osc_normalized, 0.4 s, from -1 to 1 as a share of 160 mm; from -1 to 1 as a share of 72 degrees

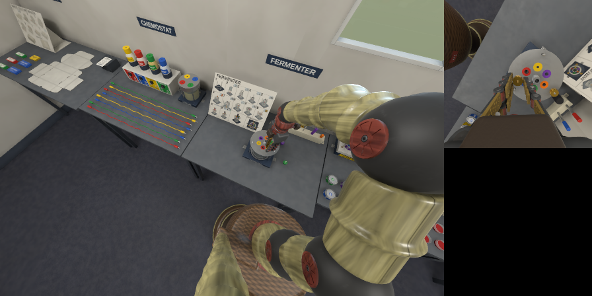R 468 129 995, -1 -1 -100, 80 60 -1, 24. Base. Camera 32 217 1722, 40 17 -90, 40 -92 0

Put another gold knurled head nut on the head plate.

[0.036, 0.263, 0.018, 0.003, -0.001, 0.427, 0.78, 0.000, 0.000, 0.000]
